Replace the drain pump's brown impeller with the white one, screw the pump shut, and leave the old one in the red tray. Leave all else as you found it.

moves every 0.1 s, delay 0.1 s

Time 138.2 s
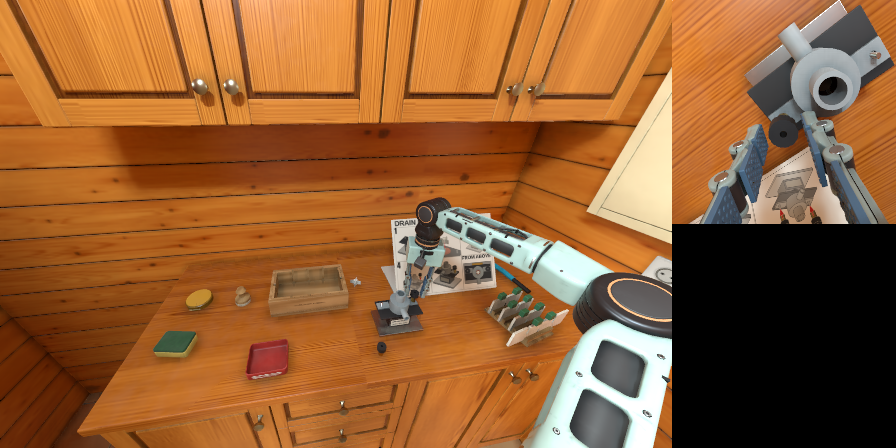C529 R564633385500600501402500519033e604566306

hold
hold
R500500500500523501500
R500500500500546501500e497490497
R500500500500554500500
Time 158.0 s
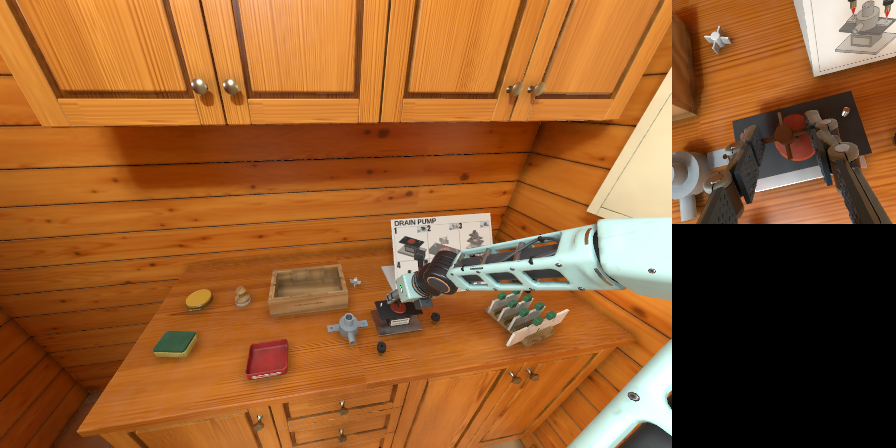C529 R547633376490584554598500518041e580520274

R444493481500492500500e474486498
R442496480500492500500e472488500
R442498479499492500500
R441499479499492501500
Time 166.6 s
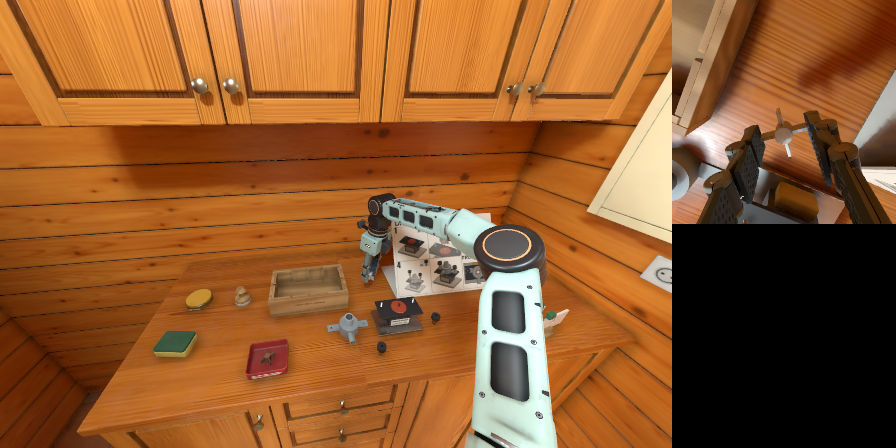C529 R534636405495600507574499568041e577554322

R531488454499533501500
R531491454499532501500e518466455
R529495457499527501500e513472458
R525499463500521500500e508477464
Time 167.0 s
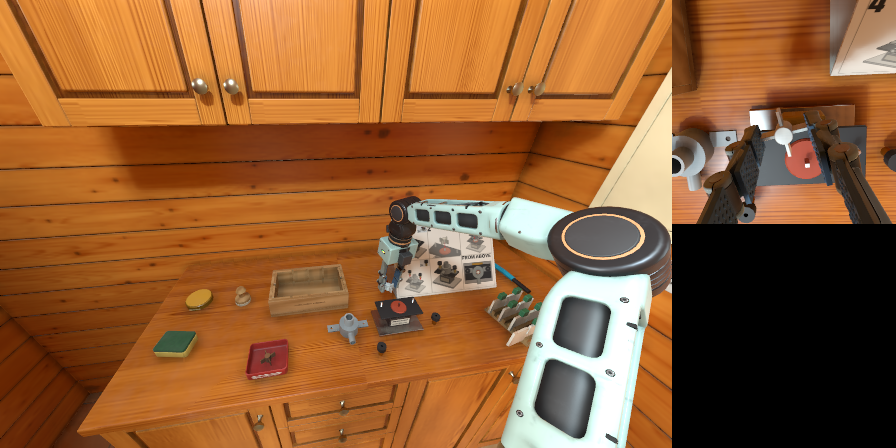C529 R547632386497600509596500528041e585538302

R514506477499512500500
R506511490
R502509498499501500500
R501503500
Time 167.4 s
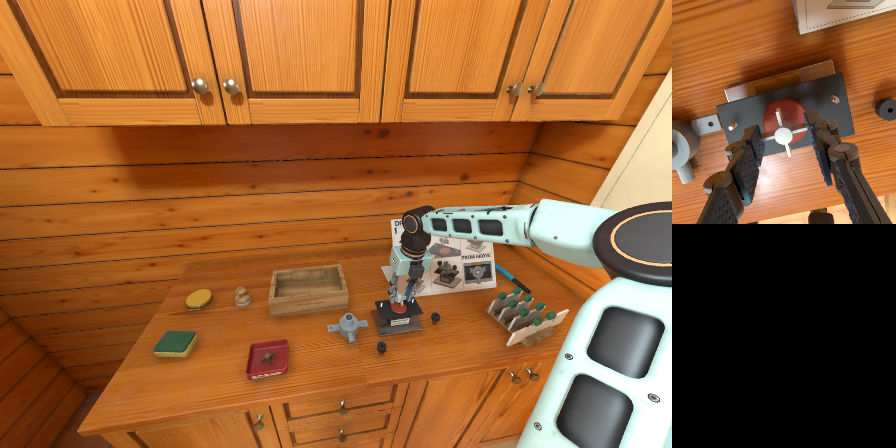C529 R551635379498600509599500517041e586535297

hold
hold
R500504500
R500508500
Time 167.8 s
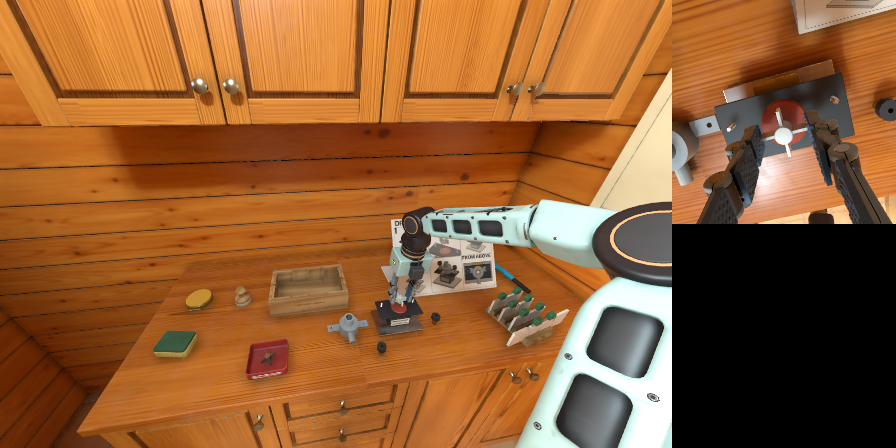C529 R551636379498600509599500517041e586535298

R500510500
R500509500
R500510500
R500509501
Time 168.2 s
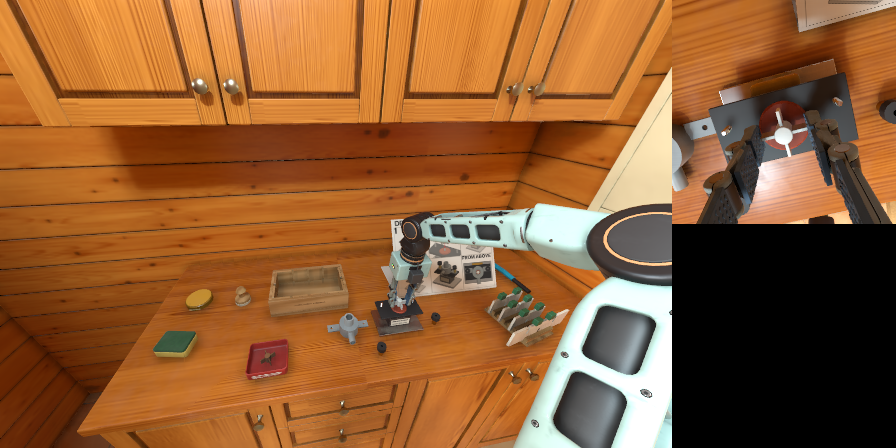C529 R551640379498600509599500517041e587537299

hold
hold
R500502500500500500515
R500502500500500500510
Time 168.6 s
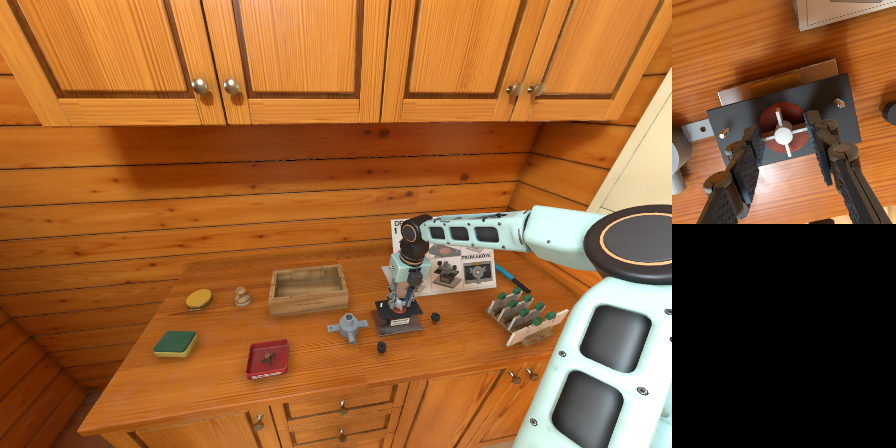C529 R551640379499600509599500517045e587537299

hold
hold
R500498500
R499487500501500500500
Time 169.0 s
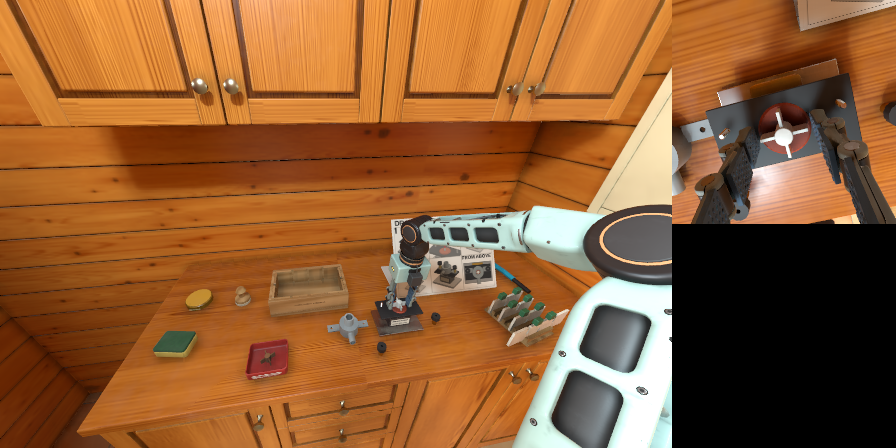C529 R551640379498600509599500517052e587537299

R494476499502501500497
R476474495507505500500e485478483
R458481491513508499500e472468478
R445491488517510499500e457462477
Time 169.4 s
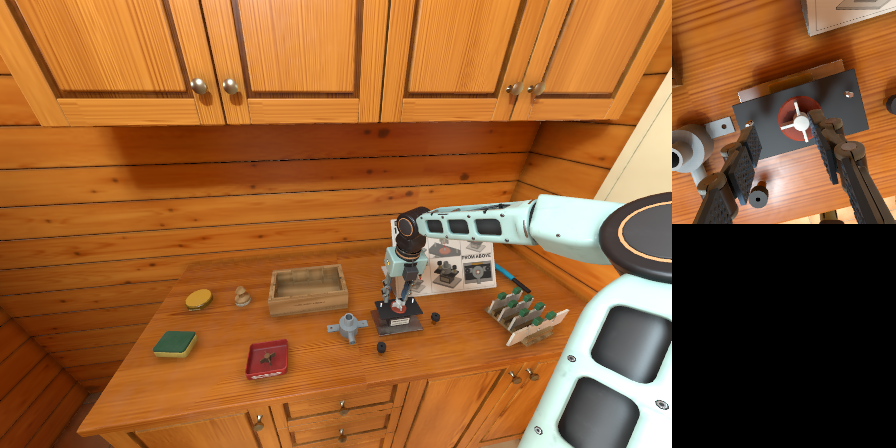C529 R539630377501597523600497508049e580528292

R441498487519511500500e444463480
R448506489517511501500e442471486
R454511490515509502500e445481493
R461515491513507502500e455490501
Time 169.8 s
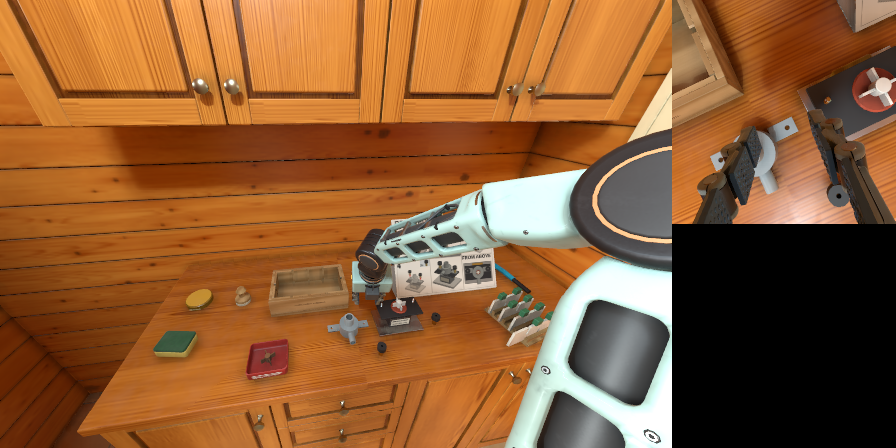C529 R517634372505589546600498493049e556515286

R472521493510505502500e472500513
R483524497506504502500
R492516499
hold
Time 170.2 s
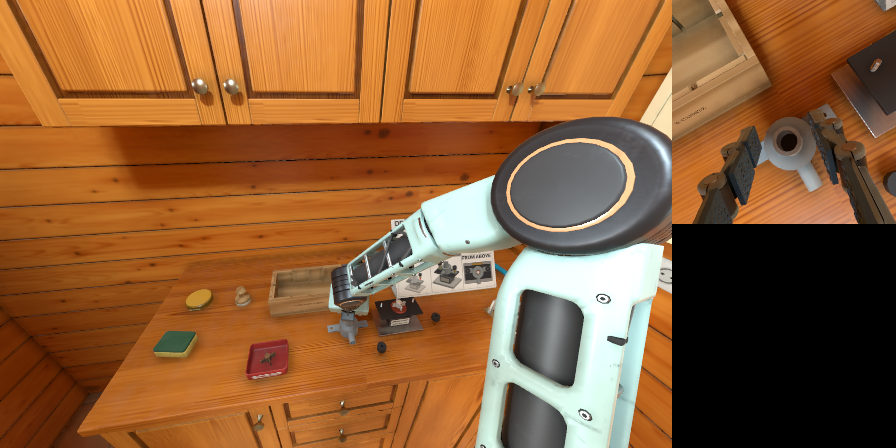C529 R510641370506585552599500488049e548516292

hold
hold
R501511500501499500491
R501521500
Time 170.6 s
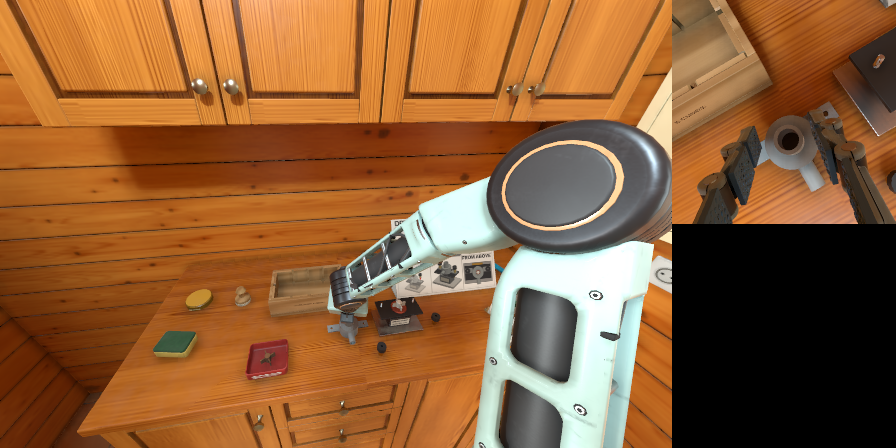C529 R511644370506584553599500489043e548517294

R500522500500499500500
R500517500
R500509499
hold
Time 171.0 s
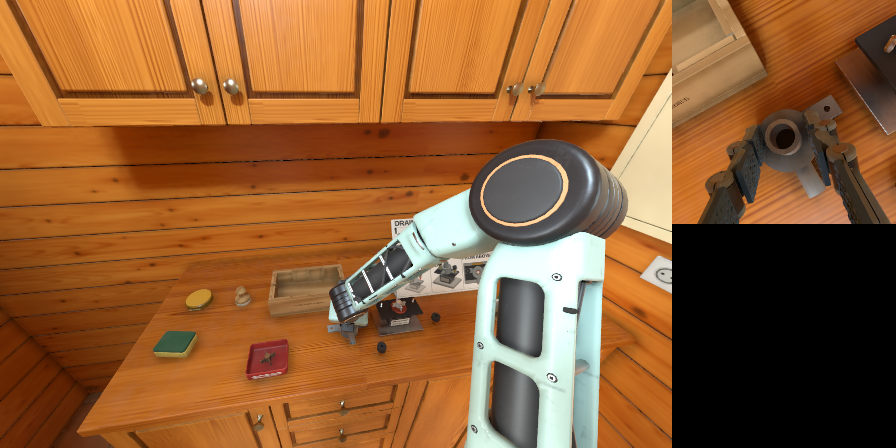C529 R511650370505585553599500490040e550521301

R500500500
R500500500500500500460
hold
hold
hold
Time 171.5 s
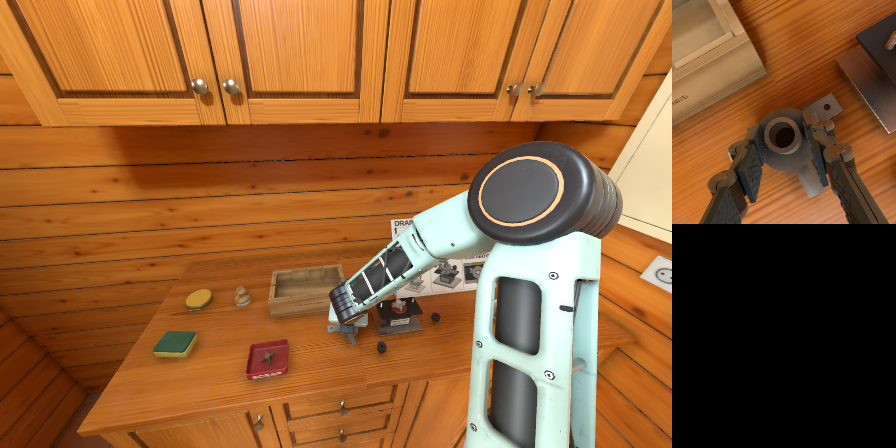C529 R511650370505585553599500490029e550521301

hold
hold
hold
hold
R500484500
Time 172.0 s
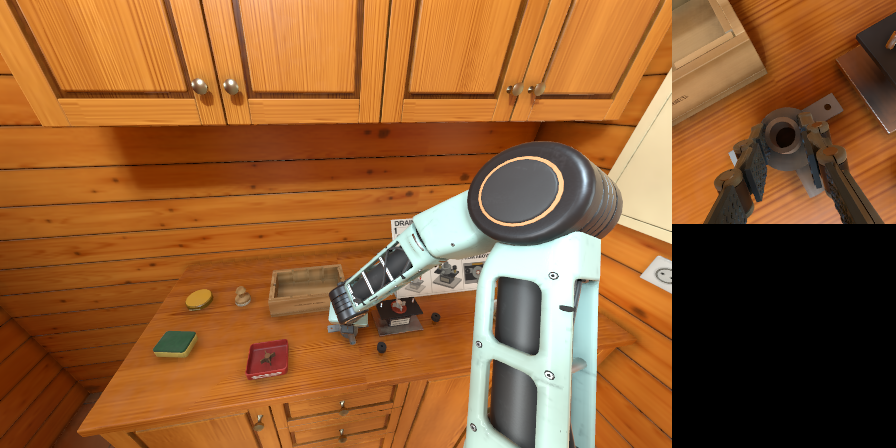C529 R511650370505585553599500490029e550521301

R502467501
R508453501
R516448503
R527453505e495484450
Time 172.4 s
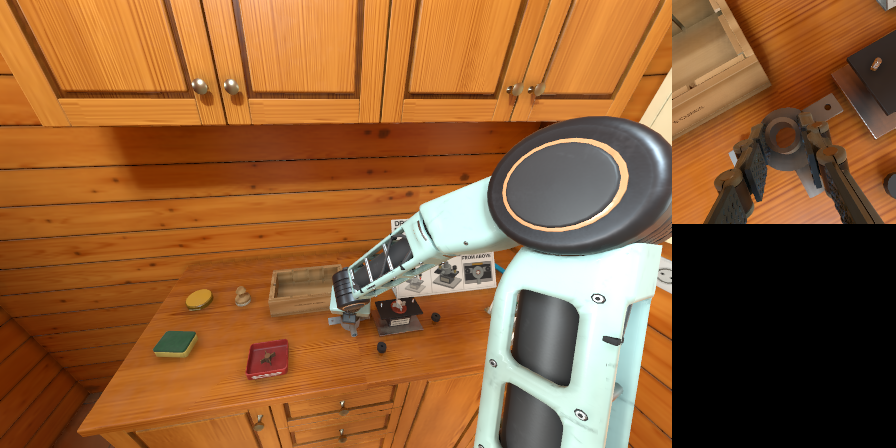C529 R513635370505585553599500490029e546511281

R537461508
R547472510
R553479511
R556487511e517501491
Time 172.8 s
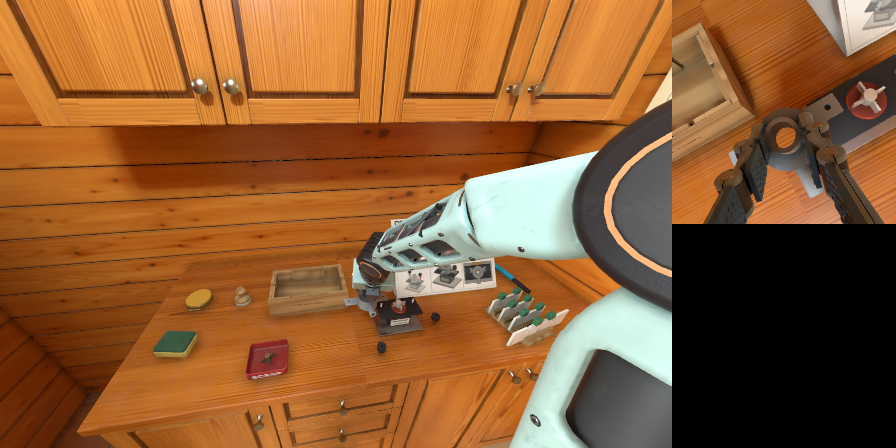C529 R533619375505585553599501490029e546508268

R554495510501501499500e527504499
R541504507e524505504
R525511504e515504508
R510518502e505503512
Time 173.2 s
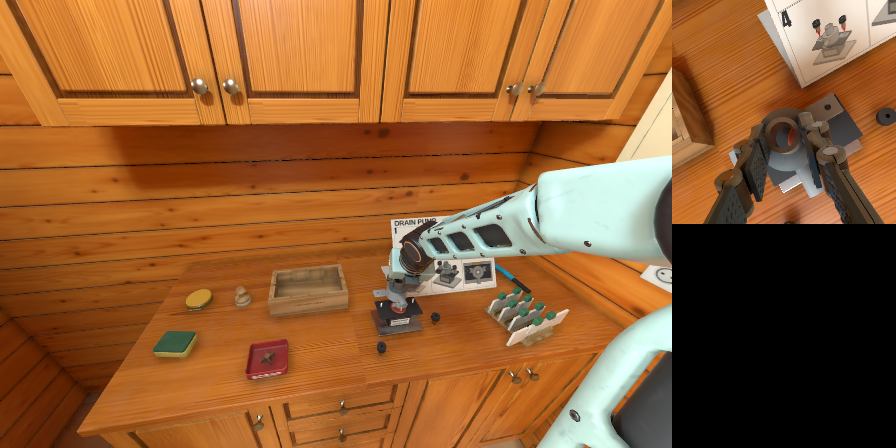C529 R550619378505584553599501489029e557510270

R503522500500500500500e499503515
R500516500e498502510
hold
hold
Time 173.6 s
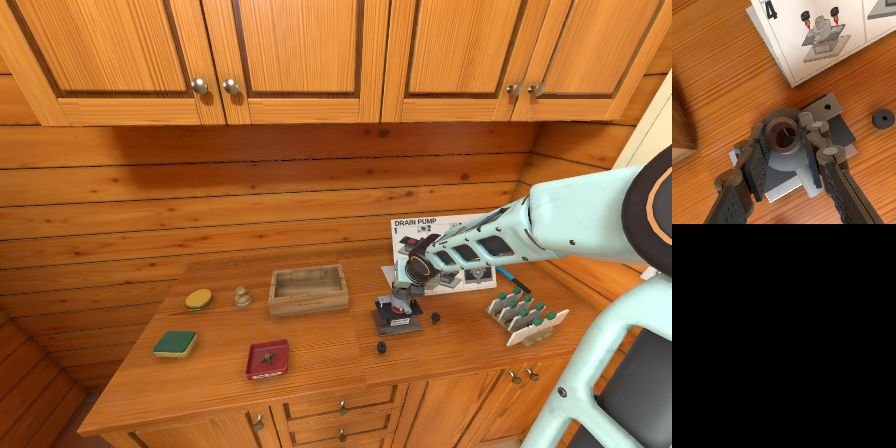C529 R551626378505584554599501489029e557511274

hold
R499503500500501500500
R499506500
R499507500
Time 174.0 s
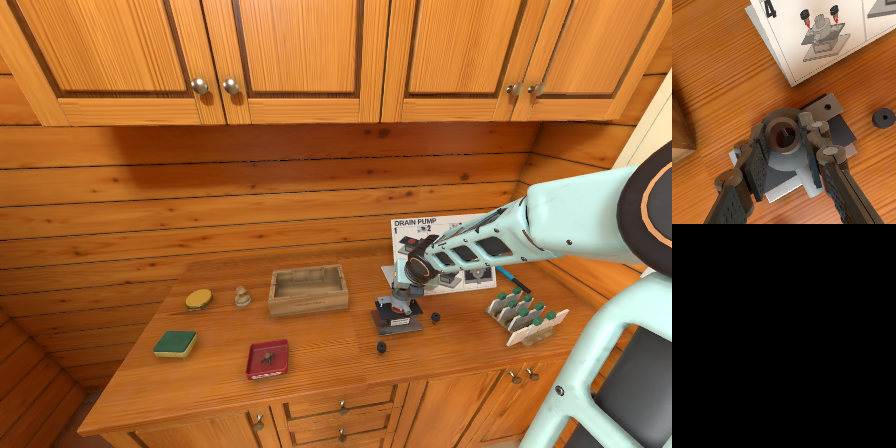C529 R551627378506584553599501488029e556511275

R500507500
hold
hold
hold
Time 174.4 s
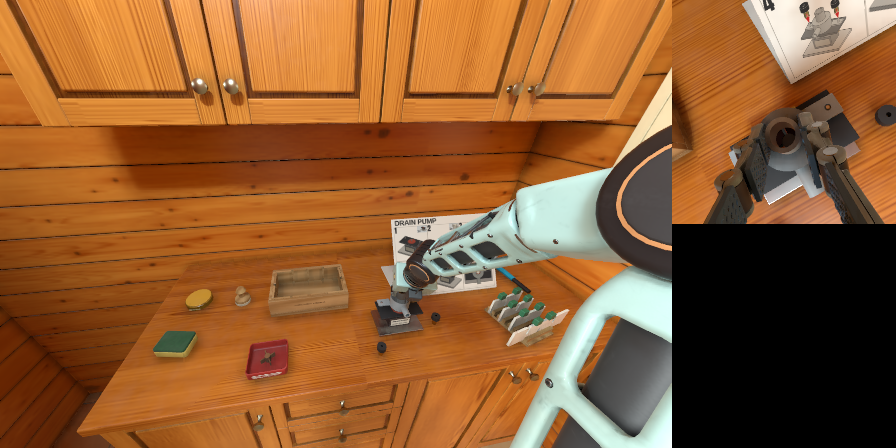C529 R551630378506584553599501488029e556512276

hold
R500504500
R500507500
R499508499
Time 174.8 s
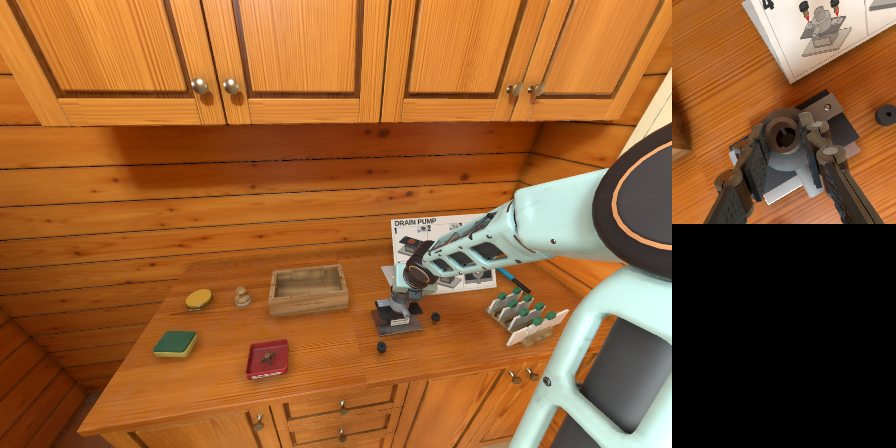C529 R551631378506584553599501488029e556512277

R499507499
R500505499
hold
hold
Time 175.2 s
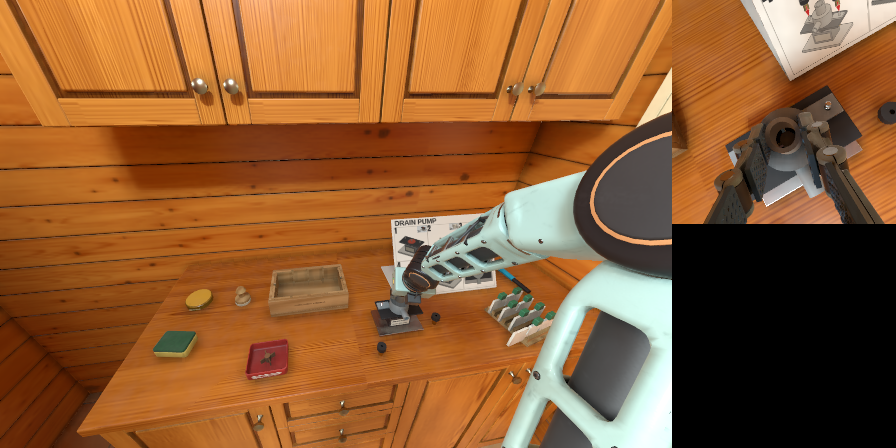C529 R551633378506584554599501488029e555512279

R500501500499500500514
R500501500499500500510
hold
hold
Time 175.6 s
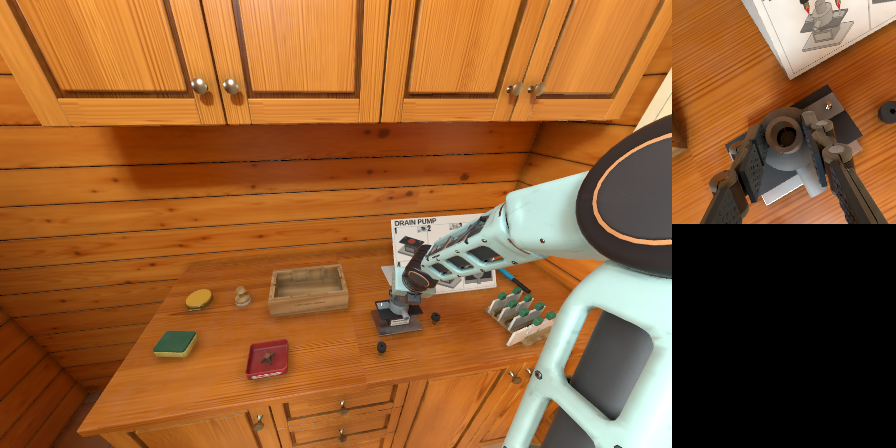C529 R551633378506585553599500488039e555512279

R501498500
R501488500
R499477499500499499500
R495481492497493496500
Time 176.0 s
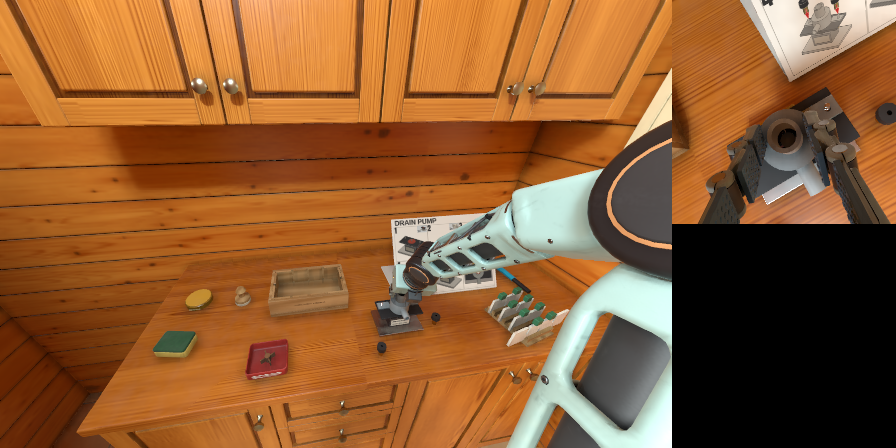C529 R551627378506585553599499490039e555511275

R490492485494484491507
R486500480490473487500e516502491
R484503477486464484500e528507497
R485505476485460484500e534510502
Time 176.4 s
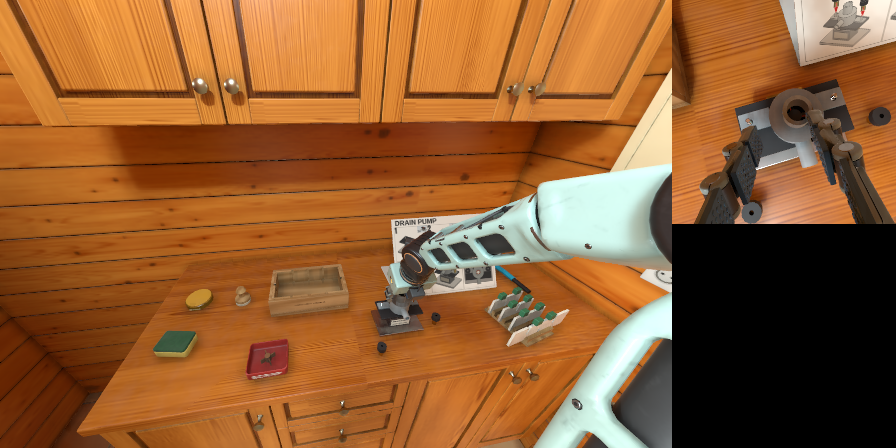C529 R545626369504591541592481534046e561512271

R485507476485459485500e535513508
R485510476486457487500
R486513478486457489500
R486516479486457491500
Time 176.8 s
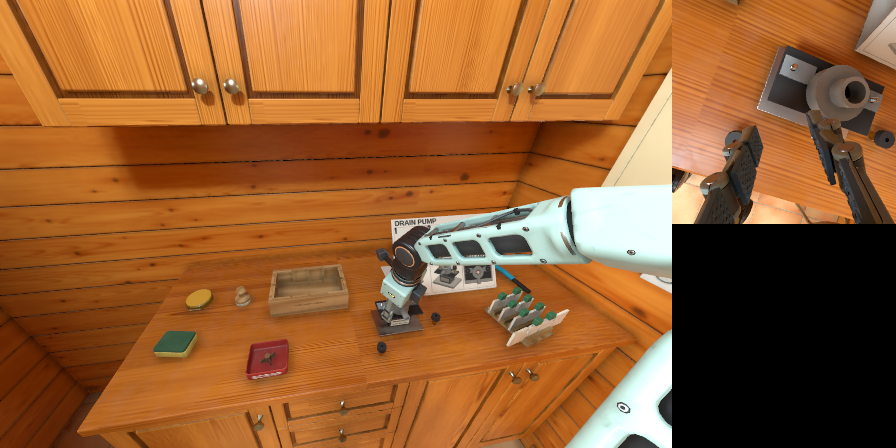C529 R539631358502597523548479585046e575518276

R487518481486456493500
R490522484486456495500e532533532
R492525488487458497500e528536535
R494527493491467499500
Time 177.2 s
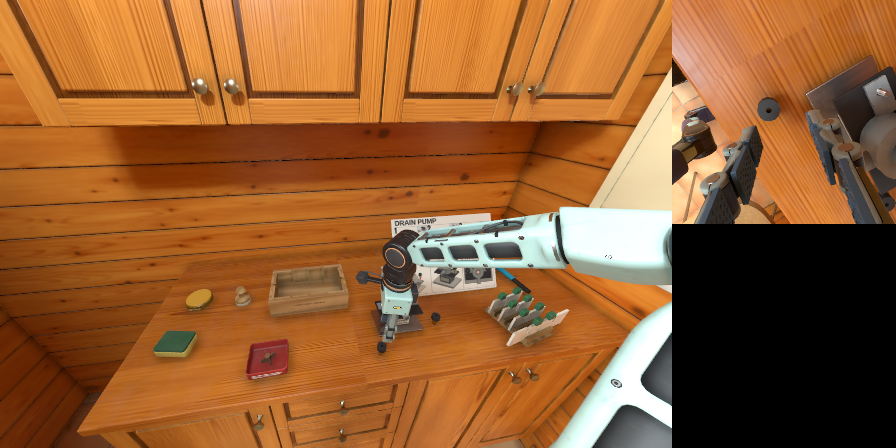C529 R535639352500600506494494600046e588531289

R497526495494477500500
R499516497497488500500
hold
hold
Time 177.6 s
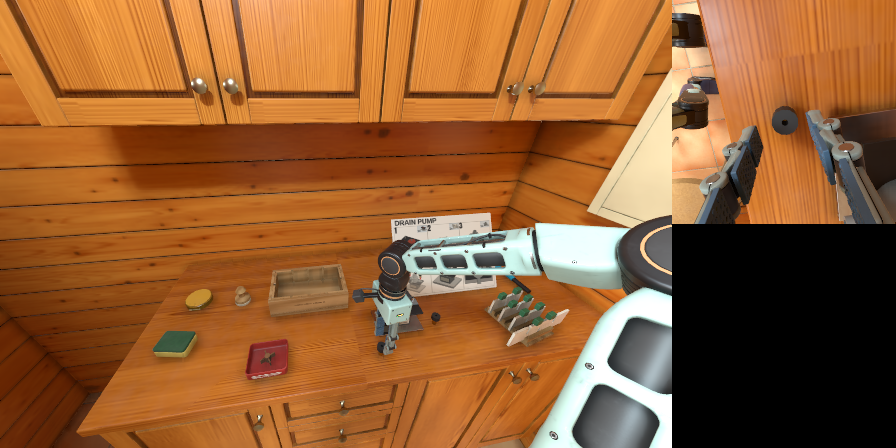C529 R534646351500600500472500596046e591538295

hold
R500507501500501500490
R499513502
R499515501
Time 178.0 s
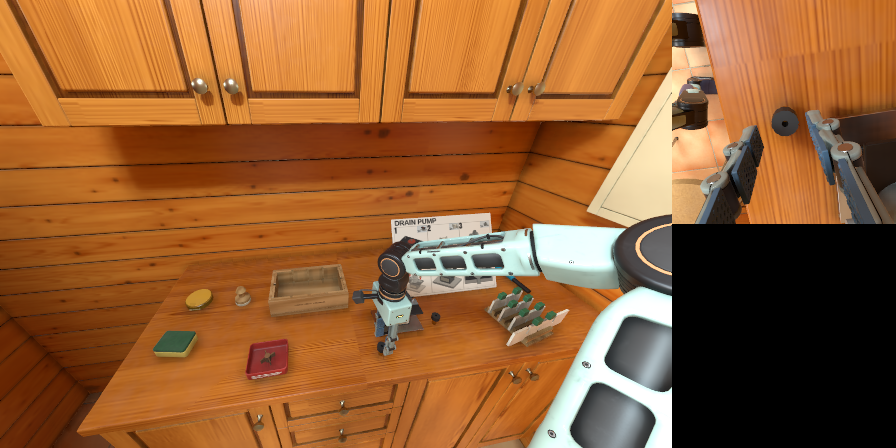C529 R534650352500600500473500596036e591538297

R499512500
R500507500
hold
hold
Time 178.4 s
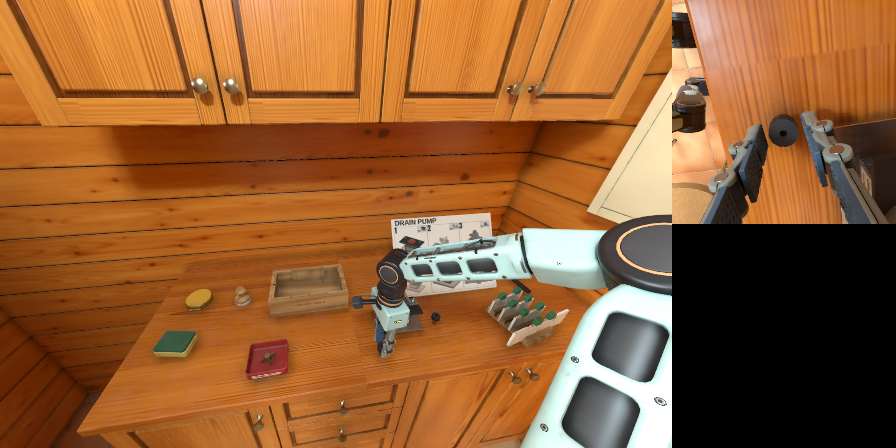C529 R534653352500600500473500596036e590540299

R500499500500500500464
hold
R500500500
hold
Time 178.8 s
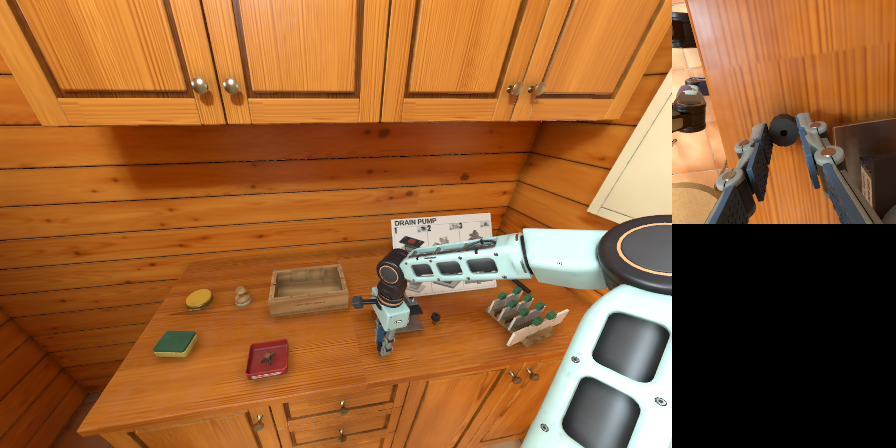C529 R534652352500600500473500596026e590540299

hold
hold
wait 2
R500487501500495500500
R500474504500487500500e506499491
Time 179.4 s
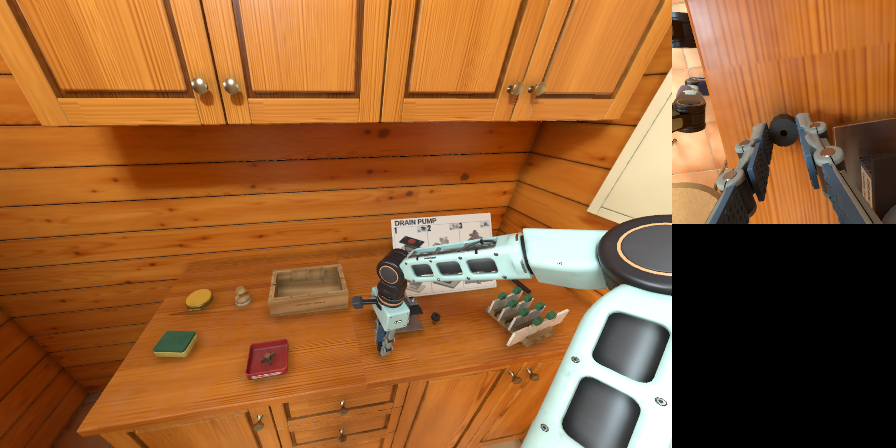C529 R534652351500600500472500596026e590539297

R502466511500474500500e510505495
R503466519499461500500e511512502
R503469527499455500500e509517510
R503473531500454500500e506520517
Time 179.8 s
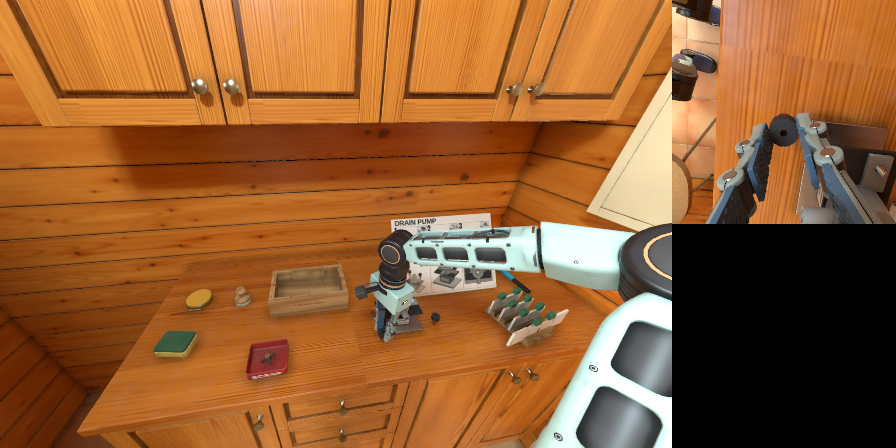C529 R535636359499600500427499569026e595543298

R504477535501454500500e502521521
R505481537501456499500e498521523
R504486537501460499500
R503492532501468499500
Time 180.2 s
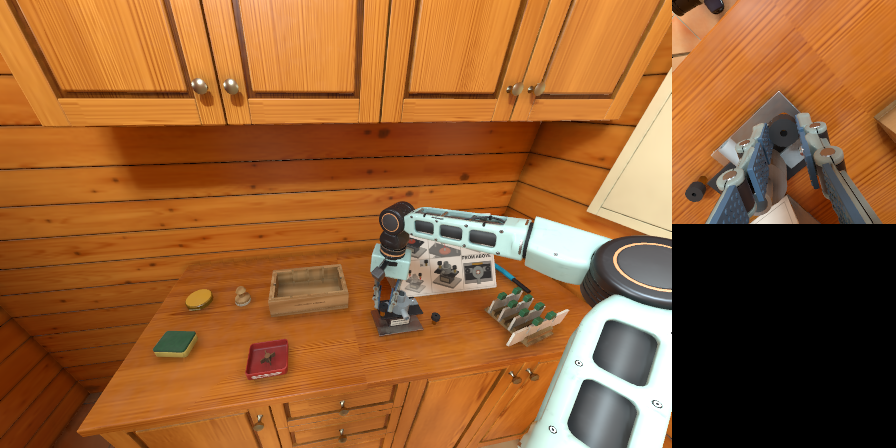C529 R537628372499600500401499517026e594552307

R502501521501481500500
R501508510501493500500
R501507503
hold
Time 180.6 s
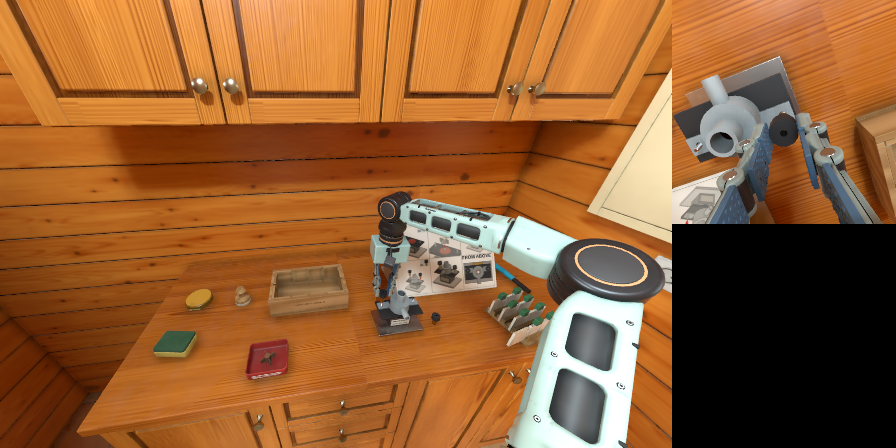C529 R537629380500600500400500493026e593556311

hold
hold
R501502500
R501505501499500500500
